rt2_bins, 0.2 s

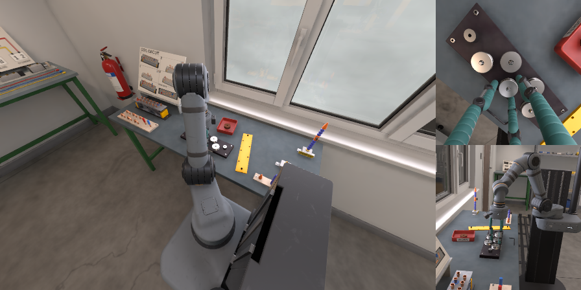R 350 -357 34, 0 -1 -100, 1 -100 1, 50. Base. Head -59 49. Camera -20 102 670, 34 -56 -75, -86 -51 0

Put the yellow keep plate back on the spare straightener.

0 128 128 128 128 128 128 144 128 128 128 128 128
